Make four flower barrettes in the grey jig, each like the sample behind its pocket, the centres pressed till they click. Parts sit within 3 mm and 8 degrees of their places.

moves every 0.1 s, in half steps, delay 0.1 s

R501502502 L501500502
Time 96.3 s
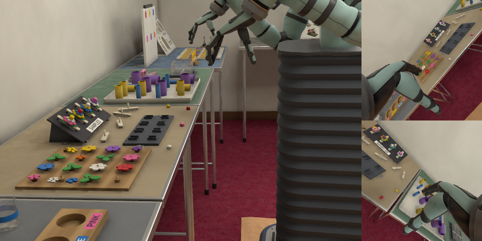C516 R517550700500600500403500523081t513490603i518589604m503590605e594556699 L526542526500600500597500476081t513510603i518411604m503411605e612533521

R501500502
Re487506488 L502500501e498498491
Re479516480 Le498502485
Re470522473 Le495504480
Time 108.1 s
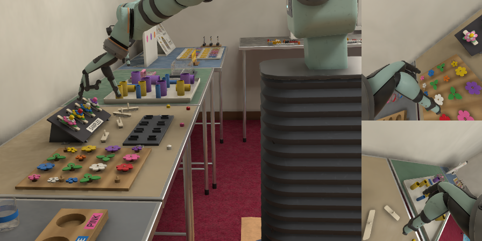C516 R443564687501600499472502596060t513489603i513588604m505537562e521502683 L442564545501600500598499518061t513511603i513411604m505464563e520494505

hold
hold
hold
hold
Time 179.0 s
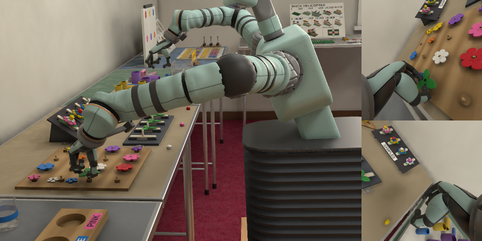C516 R474574694500600500400500496018t514518590i514560591m506536562e556532742 L436605511500600500582500442007t515475590i515448591m505463556e524545489

L516474540t500498499i500502499m500499498
L523480560500502500500i500503499m500499500
L528488576t500497499m500500501
L531496590i501505498
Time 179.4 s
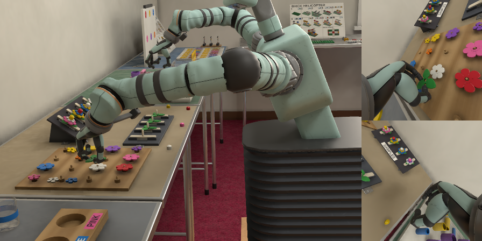C516 R474574694500600500400500496018t514518590i514560591m506536562e556532742 L439600521500600499581500442008t515475590i515448592m505462554e526542488

L534500595t500496499m500500499
L535500597502502499500t500495498i501506497
L535500597
L534502595500502500500m500500499e471500515
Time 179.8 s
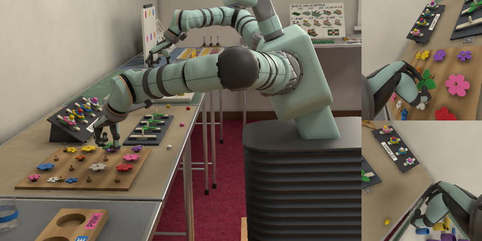C516 R474574694500600500400500496018t514518590i514560591m506536562e556532742 L446599543500600500581500441007t514475590i515448591m505462554e526541489

L534502595e464504517
L535500597t501495498e459510520
L535502597502502499500
L534502595
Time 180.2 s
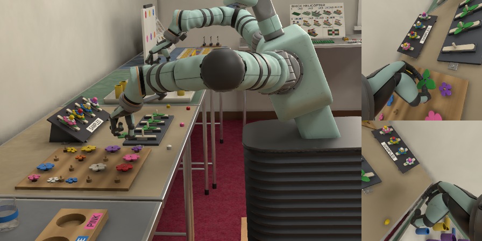C516 R474574694500600500400500496018t514518590i514560591m506536562e556532742 L454599564499600499580500440007t514475590i515448591m505462553e519542492

L533502590
L531500583502502501500
L526500570
L520500549
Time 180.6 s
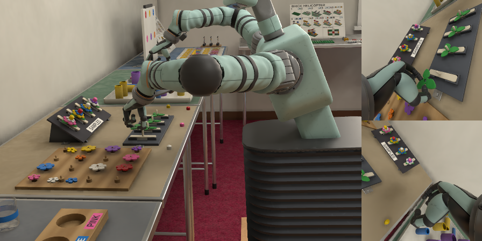C516 R473574694500600500400500496018t514518590i514560591m506536562e556532742 L460599583500600500579500439007t515475590i515448591m505462553e508546499

L513502528
L507502512
hold
hold
